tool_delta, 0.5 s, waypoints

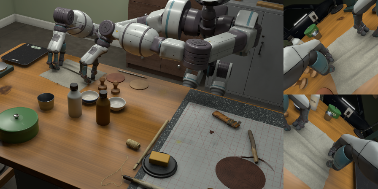R -376 905 1650, 0 100 1, -35 1 -94, 20, tips 21 38 153, 30 78 154, 6 79 155. L -199 904 1543, 1 100 1, 65 -2 76, 15, tips 22 -40 153, 30 -76 155, 6 -76 154. Camera 1840, 3 54 84, 100 -6 0

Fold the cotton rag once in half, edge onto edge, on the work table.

R499494501502501500481t500511500i500491500m500490500 L501505502499500501485t500490500i500510500m500510500
